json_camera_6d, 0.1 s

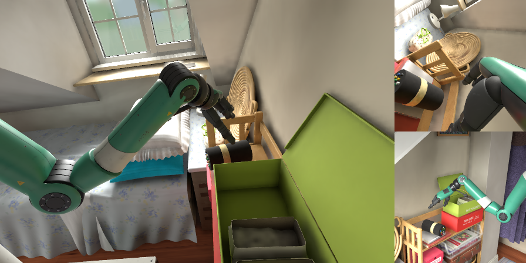R 108 -20 637, 63 66 42, 14 -63 77, 75, tips 22 -7 153, 21 123 155, 8 54 93. Camera 586, -13 -83 -54
{"arm": {"position": [0.108, -0.020, 0.637], "rotation": [-0.768, 0.421, 0.483, 0.138, -0.627, 0.767], "gripper": 0.075, "thumb": [0.022, -0.007, 0.153], "index": [0.021, 0.123, 0.155], "middle": [0.008, 0.054, 0.093]}}

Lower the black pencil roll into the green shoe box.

{"arm": {"position": [0.102, -0.004, 0.672], "rotation": [-0.756, 0.531, 0.384, -0.003, -0.590, 0.808], "gripper": 0.075, "thumb": [0.022, -0.007, 0.153], "index": [0.021, 0.123, 0.155], "middle": [0.008, 0.055, 0.093]}}
